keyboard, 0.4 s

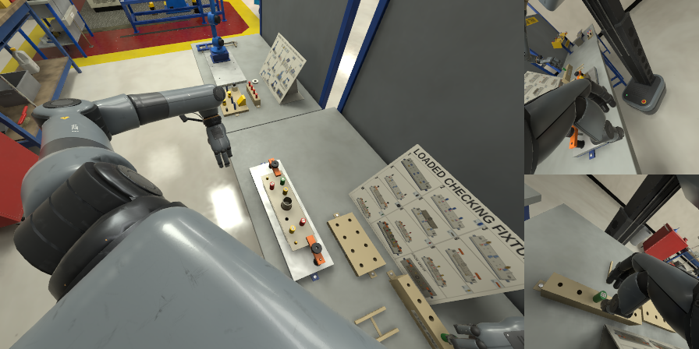R 500 608 -89, -1 100 0, -99 -1 -17, 32, tips 17 22 124, 26 71 125, 6 71 125, -13 40 67. L -163 584 460, 0 100 1, -44 -1 90, 42, tips 17 -17 124, 26 -76 125, 6 -76 124, -13 -40 66. Base. Camera 728, 0 83 55, 100 0 0

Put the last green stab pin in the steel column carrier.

R> f9 q1 x5 thumb 0 5 0 index 0 -2 0 middle 0 -2 0
